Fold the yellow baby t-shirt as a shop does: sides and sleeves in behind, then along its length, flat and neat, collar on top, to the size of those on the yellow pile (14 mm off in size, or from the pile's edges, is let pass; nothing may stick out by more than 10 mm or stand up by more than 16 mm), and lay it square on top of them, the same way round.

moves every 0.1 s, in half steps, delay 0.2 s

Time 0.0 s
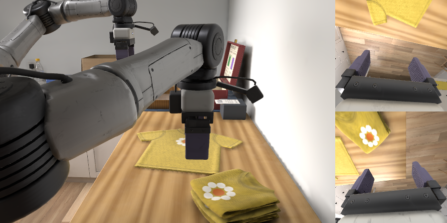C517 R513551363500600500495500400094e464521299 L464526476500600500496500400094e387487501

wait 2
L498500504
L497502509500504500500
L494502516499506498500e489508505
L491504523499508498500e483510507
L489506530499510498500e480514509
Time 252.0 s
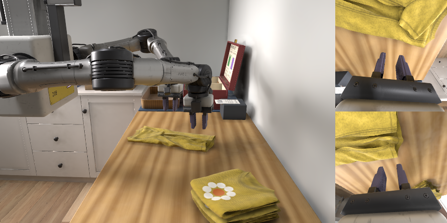C517 R524582464505600498595495470027e466522406 L502581513500600500405500531028e475513587

R437510525
R437512525
R437512525500500502497
R437514525501500504500
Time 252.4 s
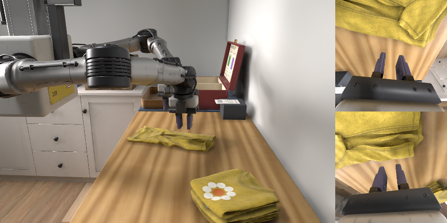C517 R511584469505600499595495469024e465521403 L502581513500600500405500531028e475513587

R437514525e500496502
R437516527
R437516527500500502495
R437518525
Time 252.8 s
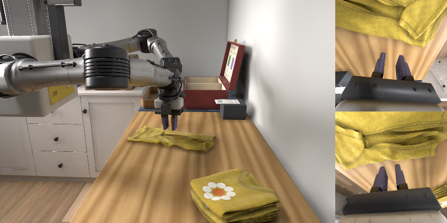C517 R498587475503600499595496469021e464520403 L502581513500600500405500531028e475513587

R439520523501500504496
R445526522
R452534519503500504500
R469538513
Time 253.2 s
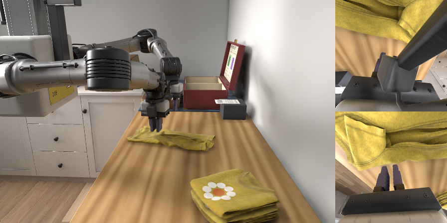C517 R485592480501600499595498469012e465522404 L502581513500600500405500531028e475513587

R486538504e503518506
R498528500e503508506
R500518502e503508504
R502516502
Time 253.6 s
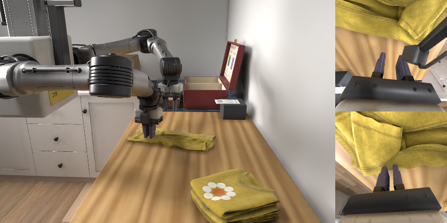C517 R481599481500600500595500469012e466526405 L502581513500600500405500531028e475513587

R502522500
R500518498
R500514500500500500497
R500508500500500500494
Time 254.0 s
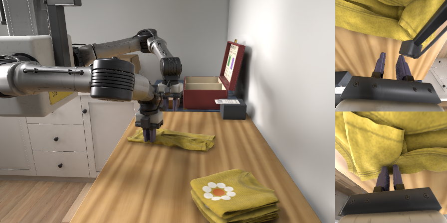C517 R481603481500600500595500469012e466529406 L502581513500600500405500531028e475513587

R500502500500500500497
R500490500
R502478500
R520472495500500500508
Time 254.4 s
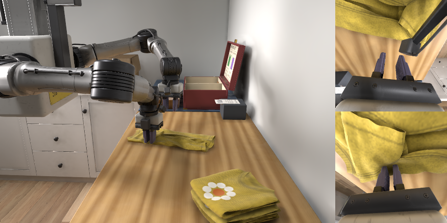C517 R481602481500600500595500469004e466529406 L502581513500600500405500531028e475513587

R537474491
R547490487
R543506490
R527522494
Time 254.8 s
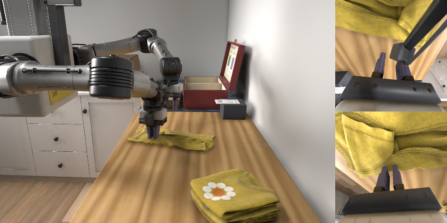C517 R488598480500600500595500469012e466527405 L502581513500600500405500531028e475513587

R510526499
R500524500e503504508
R500516500e503504508
hold
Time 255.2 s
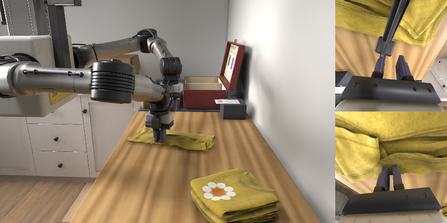C517 R491603479500600500595500469012e466529406 L502581513500600500405500531028e475513587

R500502500
R500490500
R502476498
R517470491
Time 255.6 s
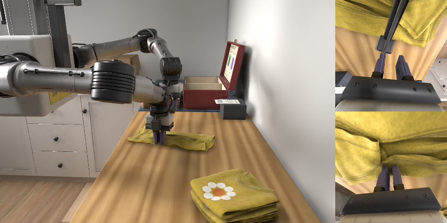C517 R491603479500600500595500469012e466529406 L502581513500600500405500531028e475513587

R534476483
R543490480
R542506482
R525522488
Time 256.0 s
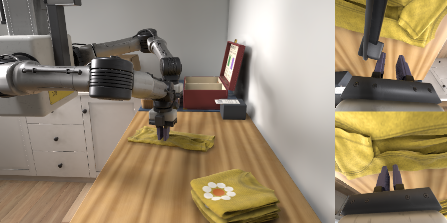C517 R497598476500600500595500469012e466527405 L502581513500600500405500531028e475513587

R508528497
R500524500
R500516500
hold
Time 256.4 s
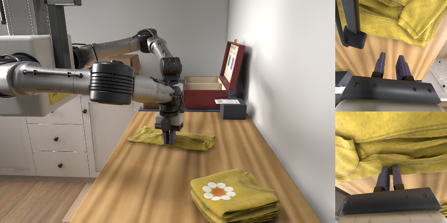C517 R500603475500600500595500469012e466531405 L502581513500600500405500531028e475513587

R500500500e500492502
R500488500
R502476498
R517468491
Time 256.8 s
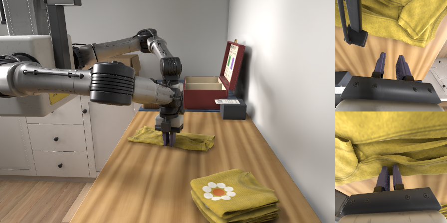C517 R500603475500600500595500469012e466530405 L502581513500600500405500531028e475513587

R534470483
R543476479
R542484480
R526492486
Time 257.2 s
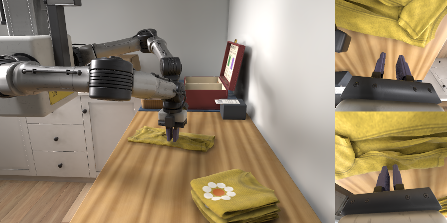C517 R506597472500600500595500469012e466527405 L502581513500600500405500531028e475513587

hold
hold
hold
R504512499
R506526501
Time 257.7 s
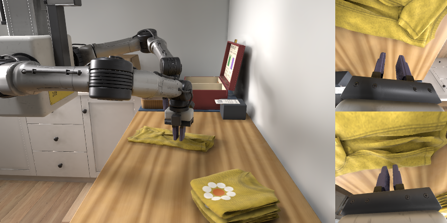C517 R509596470500600500595500469012e466527405 L502581513500600500405500531028e475513587

R504534501
R500532502
R500524500e503506508
R500516500
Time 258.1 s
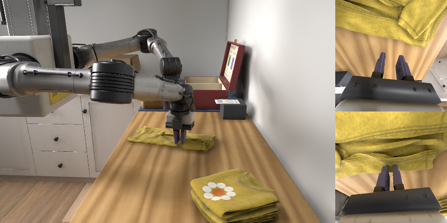C517 R510601470500600500595500469012e466531406 L502581513500600500405500531028e475513587

hold
R500502498
R500490498
R502476498
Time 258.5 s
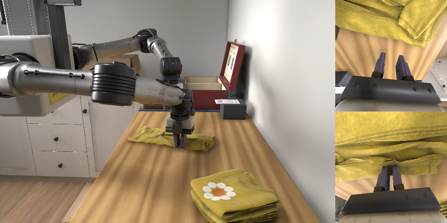C517 R510603470500600500595500469012e467531406 L502581513500600500405500531028e475513587

R517470491
R532474483
R542490480
R540506480
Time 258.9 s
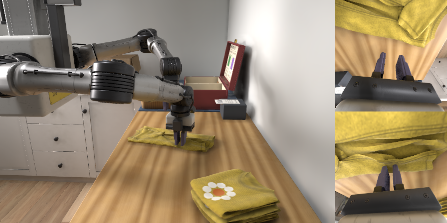C517 R512599469500600500595500469012e466529406 L502581513500600500405500531028e475513587

R527522488
R510528497
R500524500
R500516500
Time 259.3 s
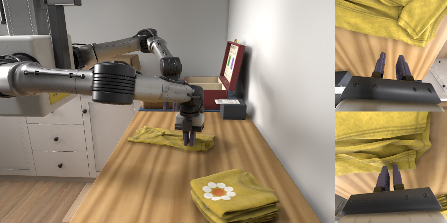C517 R519601466500600500595500469012e467532407 L502581513500600500405500531028e475513587

hold
R500502500
R498488500
R500476502
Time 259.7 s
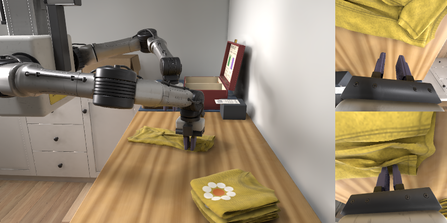C517 R519603466500600500595500469012e467533407 L502581513500600500405500531028e475513587

R509468519e507478519
R520472538 L502500500
R525486549 L506500499
R525502547 L512498498
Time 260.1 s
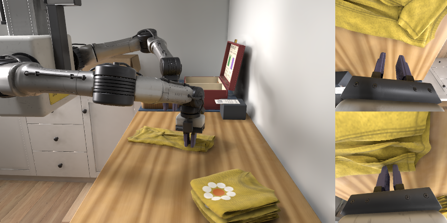C517 R520598468500600500595500469012e468530411 L502581512500600500405500531028e475513587

R516518530 L516500496
R508526513 L521500493
R500526502 L527502490
R500522500 L535502489
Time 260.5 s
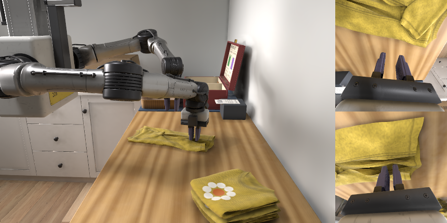C517 R524600476500600500595500469012e471533419 L505581512500600500405500531028e476514585

L543504488
R500504500 L548506485e510508468
R500486500 L552506482e511508462
R500476500 L555506478
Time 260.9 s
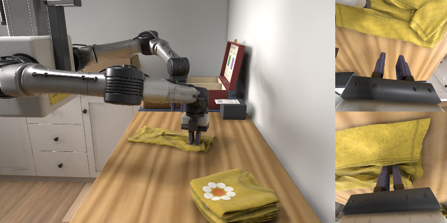C517 R525603476500600500595500469012e471534419 L512581510499600500405499531028e478516580

R500476498 L557508475
R499486496500500500503 L554510472
R501486492 L550510470499500496500
R500482488500500500507 L546512469
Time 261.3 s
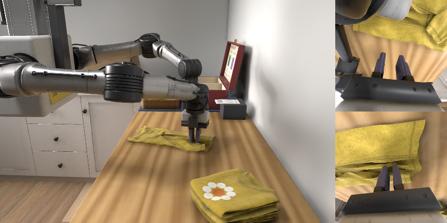C517 R525599476500600500595500469012e471532418 L524583505499600500405499531028e480520570

R503478481 L542514470499500494500
R505476477500500500504 L538516470
R506478473 L532516473497500496500
R510480470500500500503e496482486 L527514476497500496500
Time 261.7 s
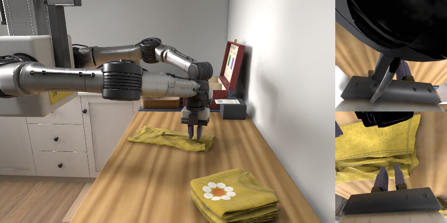C517 R525595473500600500595500469022e470530415 L533586499502600500405502531028e481525559

R514484470 L519512479499500496500e499508466
R516488473 L515510482
R517494475 L512508484500500498500
R513498480 L508510489500500498500
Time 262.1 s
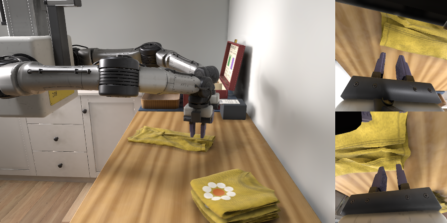C517 R527591467500600500595500469026e469527413 L539588494504600499405504531028e481527551

R508498487 L505506491
R507500493500500500503 L505504495
R504500497
hold
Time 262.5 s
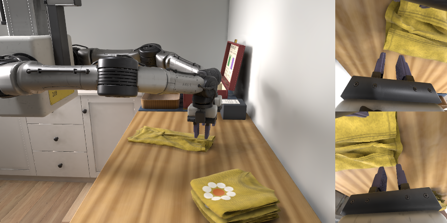C517 R530591463500600500595500469026e469528412 L540590491504600499405505531028e481529548

hold
L500500498
hold
hold
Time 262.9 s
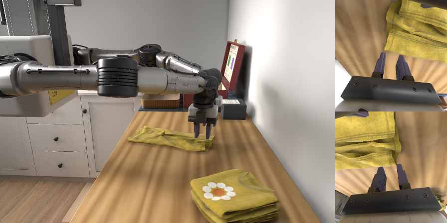C517 R530591463500600500595500469029e469528412 L540590491505600499405505531028e481529548

hold
R500500502 L500500502
R503500508 L501500508500498500500 B500500498
R504500516500498500500 L501500518 B500500493
R506500525500494500500 L502500528500496500500 B500500488
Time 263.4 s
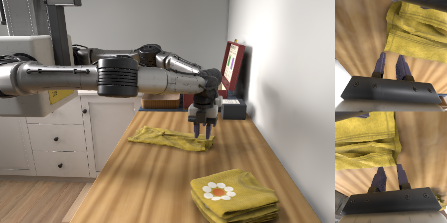C517 R530591463500600500595500469029e469528412 L541590491505600499405505531028e481529548

R507500533500492500500 L502500536500494500500 B500500484
R509500541500492500500 L503500542500492500500 B500500482
R510500543500494500500 L502500546500492498500 B500500480
R510500543500494500500 L501500547500492500500e500486545 B500500480
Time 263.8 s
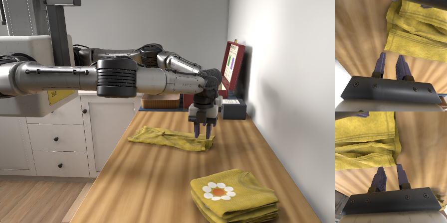C517 R530591463500600500595500470029e467529414 L541590491505600499405505531028e484528551

R508500539500492500500 L501500543500492500500 B500500481
R507500533 L502500534500494500500 B500500484
R506500525500496500500 L502500526500496500500 B500500488
R504500516 L502500516 B500500492
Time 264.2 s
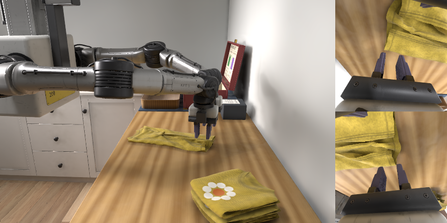C517 R530591463500600500595500469029e464530417 L541590491505600499405505531028e487526553

R501500506500498500500
hold
hold
R500502500 L500502500
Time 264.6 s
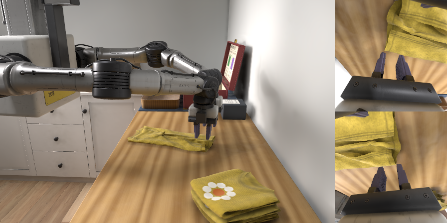C517 R530591463500600500595500469029e464530417 L541590491505600498405505531028e488526553

R500502500501500502500 L502504499501500502500
R502506499501502502500 L503506497501502504500
R502508499501502504500 L502508493502502506500
R502510499502504506500 L504512493504502507500
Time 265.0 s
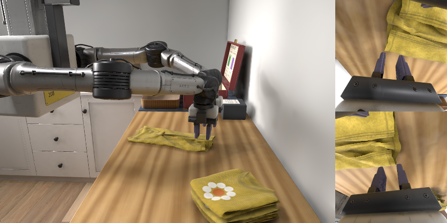C517 R530591463499600500595501469029e464531418 L541591491504600499405504531028e488527552

R502512501503504505500 L504514493504504507500
R504514499503504505500 L506514492502504508500
R504514499502504508500 L506516492503504510500
R502516499502504508500 L506518492505504511500
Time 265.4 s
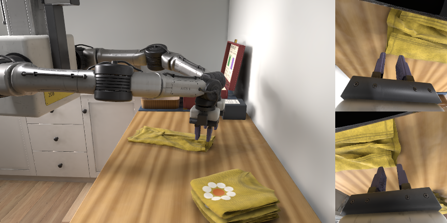C517 R531593463496600502594505467029e464533420 L542593489499600501406499534028e487530546

R502516501502504508500 L504518493505504511500
R502516499503504510500 L502518493505504511500
R500518500504504509500 L501518496505506511500
R500520500503504505500 L499518498502504508500
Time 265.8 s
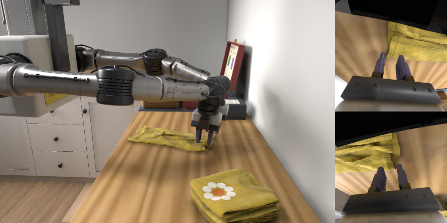C517 R531597463490599504593511464029e465537424 L543597488491600504407490536028e486536536

R500518500501504504500 L498520501502502506500
R501518502 L500520500
R501518502 L500520500
R499516498 L500516500
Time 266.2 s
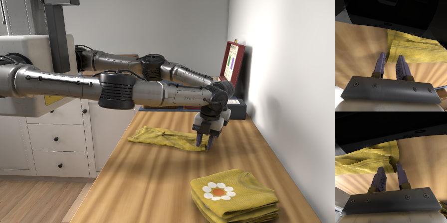C517 R531600463485599506591516462029e465540426 L543601487485599506409484538028e484540530

R500512500 L500512500
R500508500 L502508499
R500506500
L500504500
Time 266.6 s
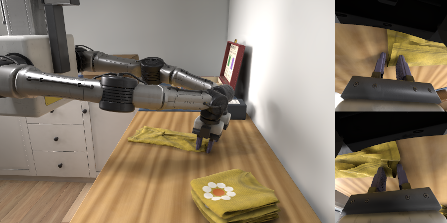C517 R531603463485599506591516462029e465541427 L543604487486599506409484538028e483542529

hold
hold
R500506500500500500493 L500504500500500500496
hold
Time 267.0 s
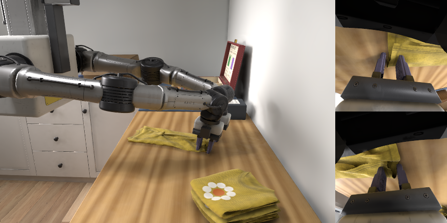C517 R531603463486599506591515462028e465541426 L543604487486599506409484538028e483542529

R498504501
R498504501500500500504
hold
R498504501 L498504501
R498504501499500502497 L498504501500500500495
R496504501 L496504501
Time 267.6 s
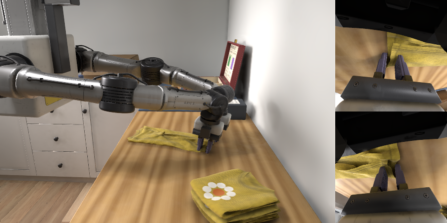C517 R531604463486599506591515462022e465541426 L543604487486599506409484538023e483542529

R494504502500500500490 L494502502500500500496
R492504502500500500490 L492502502
R492502502500500500497 L493502504500500500495
R492502502 L495502503
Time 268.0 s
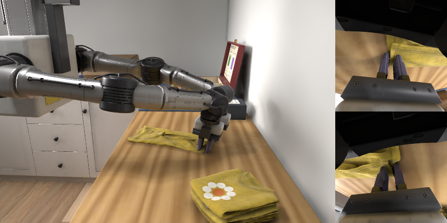C517 R531604463486599506591516462013e465541426 L543604487486599506409485538015e484542531

R492502502500500500495 L495502503500500500497
R494502502 L492502502
R494502502 L493502504500500500497
R494502502500500500497 L495502503
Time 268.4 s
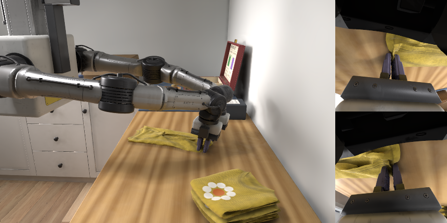C517 R530604463486599506591515462008e465541425 L542604488486599506409485539006e485541534

R494502502 L495502503500500500503
R494504502500500500504
hold
hold
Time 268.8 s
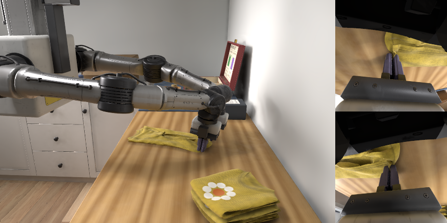C517 R529603464486599506591515462003e465541423 L541603488486599506409485539004e485540536

R498502501499500502495
hold
R496502501500500500500
L498502501
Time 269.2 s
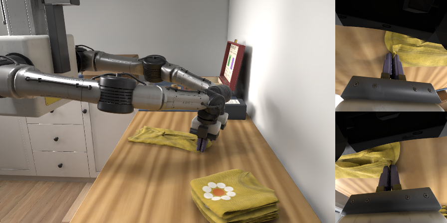C517 R529603464485599506591516462004e465541424 L541603488486599506409485539004e485540536

hold
hold
hold
hold
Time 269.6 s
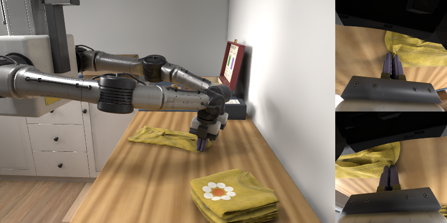C517 R529603464486599506591516462003e465541423 L541603488486599506409485539004e485540536

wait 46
R498500501 L498498501
R498496501 L496494501
R496490501499500498500 L497488503
R497482503e500480492 L497480503499500498500
R497474503497498497500 L495472503499498496500e507472527
R495470503497498497500 L493468504498498494500e507464533
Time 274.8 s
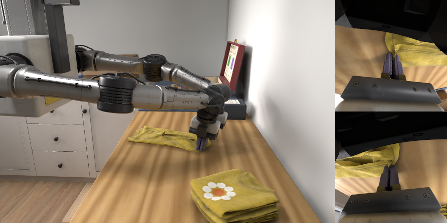C517 R528602464487599506591515462003e465539422 L540602488486599506409485539004e486538538

R491470504499498496500 L491466506
R491470504499498496500 L489466505497498497500
R489468505498498494500 L487466505497498497500
R489468505 L486466508498498494500
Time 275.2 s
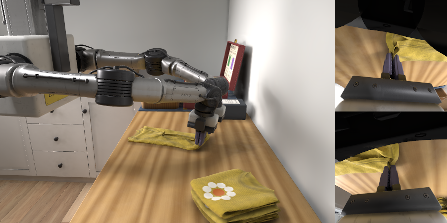C517 R527596465489599505592512463003e464534419 L538595489489599505408488538004e487532545

R487470506499500496500 L484468508
R485472506497498497500 L481468507499500496500
R483472507497498495500 L481470507497500497500
R482474509 L480470509497498495500e498466533
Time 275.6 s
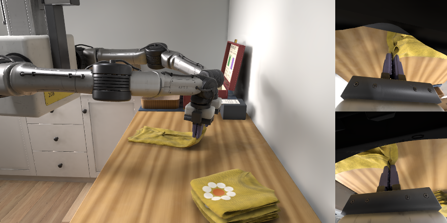C517 R524589466493600503593508463003e463529416 L535588491493600503407492537004e488526552

R480474509499500496500 L477472508e497466528
R479474508499498496500 L476474510499498496500e497474530
R479476508499498496500 L475476509499498496500
R477478508499498496500 L476476510499498496500
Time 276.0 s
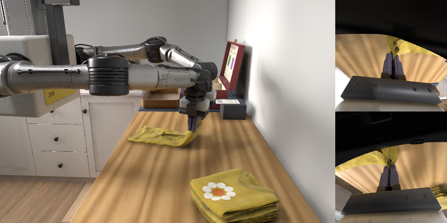C517 R520584468496600502593504464003e462525412 L531582493496600502407495536004e487520559

R476480510499498496500 L472478512499500496500
R474482511499498496500e493474489 L470482512497500497500
R472484512497500495500e494476491 L470484510497498497500
R472486512497500495500e493482489 L470488512498498494500
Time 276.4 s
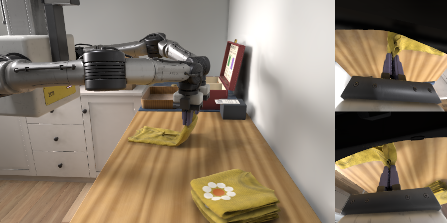C517 R515579470499600501594501465003e461521410 L525577495499600500406499535004e486516566

R470488510498498494500 L468488513498498494500
R470490510498498494500 L466490513498498494500
R470492510498498494500 L468492513498498494500
R470492512497498495500 L468492513498498494500
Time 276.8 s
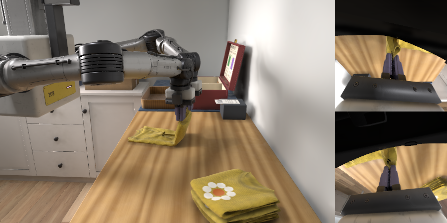C517 R509576472503600499594497466003e459518407 L518575497503600499406504534004e485513572

R470492512497498495500 L468494513497498495500
R472494512498498494500 L468496511497500497500e492484523
R476498510 L473498509499500496500
R479500508499500496500 L479498508
